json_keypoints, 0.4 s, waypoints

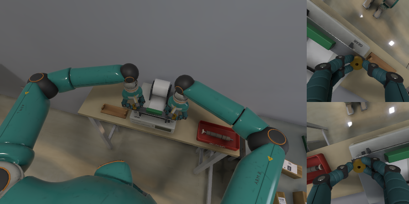R 491 -112 912, -1 0 -100, 23 97 0, 16, tips 0 -17 145, 12 15 146, -12 18 147. L 489 92 912, 2 -1 -100, -57 82 -2, 16, tips 0 17 144, 12 -16 146, -12 -16 146. Base. Camera 107 -89 1586, 54 12 -84, 27 -96 4
{"right": {"points": [492.3, -112.2, 1031.5, 487.0, -129.6, 911.5, 495.5, -94.1, 911.5], "thumb": [0.0, -17.3, 144.9], "index": [11.5, 15.0, 145.9], "middle": [-11.5, 17.6, 146.5]}, "left": {"points": [487.2, 93.1, 1031.8, 479.0, 106.2, 911.4, 499.5, 76.9, 912.2], "thumb": [0.0, 16.8, 144.5], "index": [11.5, -15.9, 146.2], "middle": [-11.5, -16.2, 146.0]}, "base": [0.0, 0.0, 0.000]}

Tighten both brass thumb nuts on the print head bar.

{"right": {"points": [493.2, -112.4, 1032.4, 482.6, -115.9, 912.5, 502.6, -108.1, 912.4], "thumb": [0.0, 7.3, 132.9], "index": [11.5, -2.9, 137.9], "middle": [-11.5, -4.3, 137.6]}, "left": {"points": [490.5, 93.1, 1032.8, 495.7, 101.5, 912.7, 488.5, 81.9, 912.8], "thumb": [0.0, -7.8, 132.2], "index": [11.5, 3.6, 137.7], "middle": [-11.5, 2.6, 138.1]}, "base": [0.1, 0.0, 0.000]}
